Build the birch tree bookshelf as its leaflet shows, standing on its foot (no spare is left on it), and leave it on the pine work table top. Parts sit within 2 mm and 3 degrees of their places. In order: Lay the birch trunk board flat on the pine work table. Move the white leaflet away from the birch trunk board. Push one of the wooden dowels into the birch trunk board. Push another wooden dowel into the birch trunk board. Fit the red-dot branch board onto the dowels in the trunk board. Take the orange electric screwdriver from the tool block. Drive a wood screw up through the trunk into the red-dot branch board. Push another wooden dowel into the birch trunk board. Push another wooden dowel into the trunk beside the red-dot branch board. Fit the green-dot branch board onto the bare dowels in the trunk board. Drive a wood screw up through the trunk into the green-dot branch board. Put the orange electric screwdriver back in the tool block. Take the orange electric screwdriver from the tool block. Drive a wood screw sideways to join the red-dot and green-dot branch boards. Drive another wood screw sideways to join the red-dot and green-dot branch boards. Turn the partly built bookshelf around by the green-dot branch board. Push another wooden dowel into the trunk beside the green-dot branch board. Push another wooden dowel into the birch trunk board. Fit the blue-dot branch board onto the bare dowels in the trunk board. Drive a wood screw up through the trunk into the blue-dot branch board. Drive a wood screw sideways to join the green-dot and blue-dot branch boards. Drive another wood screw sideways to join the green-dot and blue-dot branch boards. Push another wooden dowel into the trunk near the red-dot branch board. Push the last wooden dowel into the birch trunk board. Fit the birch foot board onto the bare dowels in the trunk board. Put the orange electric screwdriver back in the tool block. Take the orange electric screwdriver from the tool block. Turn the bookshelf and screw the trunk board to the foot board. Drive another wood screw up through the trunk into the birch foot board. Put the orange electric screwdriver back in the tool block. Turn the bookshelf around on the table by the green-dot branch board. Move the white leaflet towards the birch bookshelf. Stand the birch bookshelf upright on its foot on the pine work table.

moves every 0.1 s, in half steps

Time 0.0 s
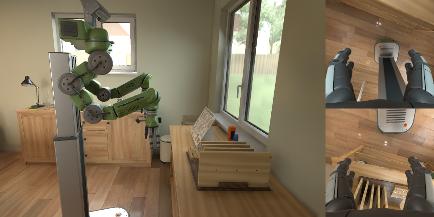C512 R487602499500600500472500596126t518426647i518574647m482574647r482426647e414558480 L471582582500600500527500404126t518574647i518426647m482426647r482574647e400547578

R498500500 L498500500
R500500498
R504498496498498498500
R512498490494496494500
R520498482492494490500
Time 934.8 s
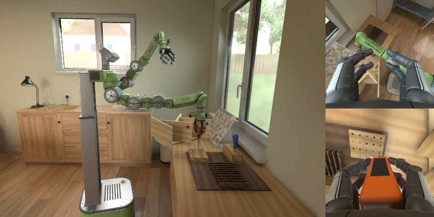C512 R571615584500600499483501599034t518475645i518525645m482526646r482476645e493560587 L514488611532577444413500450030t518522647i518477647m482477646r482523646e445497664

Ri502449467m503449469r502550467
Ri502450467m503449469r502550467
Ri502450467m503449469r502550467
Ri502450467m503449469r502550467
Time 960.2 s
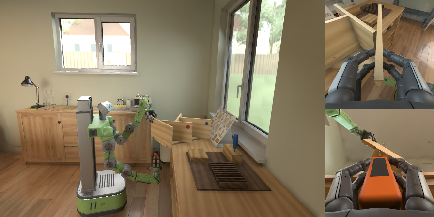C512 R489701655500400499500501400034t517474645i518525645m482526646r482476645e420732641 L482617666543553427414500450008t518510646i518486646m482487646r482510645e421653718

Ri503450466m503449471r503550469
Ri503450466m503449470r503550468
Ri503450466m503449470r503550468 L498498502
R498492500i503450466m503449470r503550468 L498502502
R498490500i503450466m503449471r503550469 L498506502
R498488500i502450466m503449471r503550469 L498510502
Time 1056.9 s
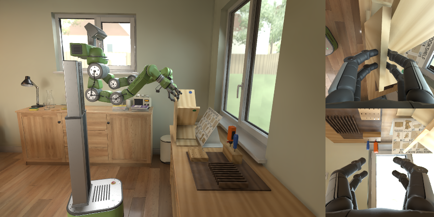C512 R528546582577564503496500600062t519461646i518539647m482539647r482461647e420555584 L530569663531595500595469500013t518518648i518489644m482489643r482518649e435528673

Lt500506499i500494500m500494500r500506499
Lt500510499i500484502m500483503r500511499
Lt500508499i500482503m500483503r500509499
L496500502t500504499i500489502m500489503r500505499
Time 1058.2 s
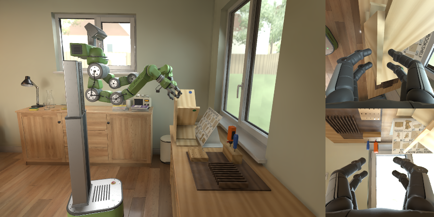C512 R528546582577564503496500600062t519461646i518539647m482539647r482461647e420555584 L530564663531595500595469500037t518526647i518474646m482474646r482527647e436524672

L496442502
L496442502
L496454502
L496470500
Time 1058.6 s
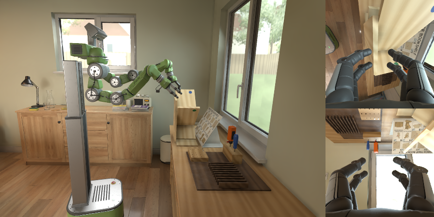C512 R528546582577564503496500600062t519461646i518539647m482539647r482461647e420555584 L530552663531595500595469500037t518526647i518474646m482474646r482527647e437516672

L496486502
hold
hold
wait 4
L496496502
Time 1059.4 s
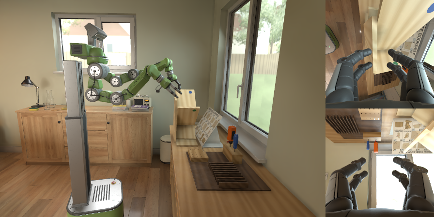C512 R528546582577564503496500600062t519461646i518539647m482539647r482461647e420555584 L530550663531595500595469500037t518526647i518474646m482474646r482527647e437515672

hold
hold
hold
hold
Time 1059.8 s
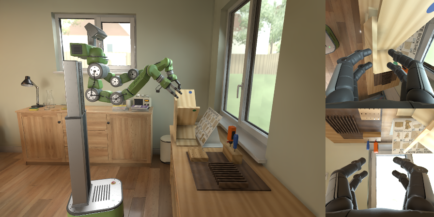C512 R528546582577564503496500600062t519461646i518539647m482539647r482461647e420555584 L530550663531595500595469500037t518526647i518474646m482474646r482527647e437515672

hold
hold
hold
hold
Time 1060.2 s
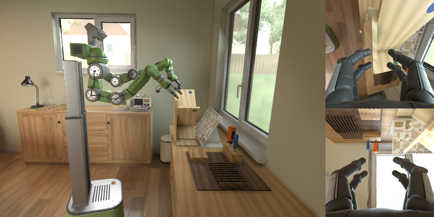C512 R528546582577564503496500600062t519461646i518539647m482539647r482461647e420555584 L530550663531595500595469500037t518526647i518474646m482474646r482527647e437515672

done
